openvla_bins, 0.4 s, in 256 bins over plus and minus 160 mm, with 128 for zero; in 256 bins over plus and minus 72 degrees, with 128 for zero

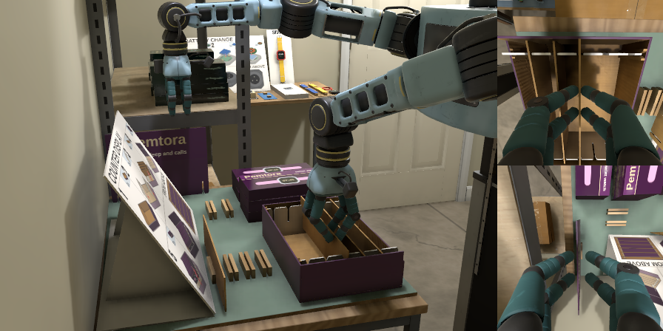R -172 -141 1252, 2 94 34, 22 32 -92, 15, tips 19 -16 131, 19 15 130, -19 15 131, -19 -15 131. L 151 120 939, 2 94 34, -98 9 -20, 2, tips 19 8 131, 19 -10 131, -19 -9 131, -19 9 131. Base. Camera 525, -2 -94 -34

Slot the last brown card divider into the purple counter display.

128 128 128 128 128 128 34 128 128 128 128 128 128 128 128 128 128 128 128 92 118 115 128 128 128 30 128 131 128 128 126 128 128 126 128 128 131 128 128 128 128
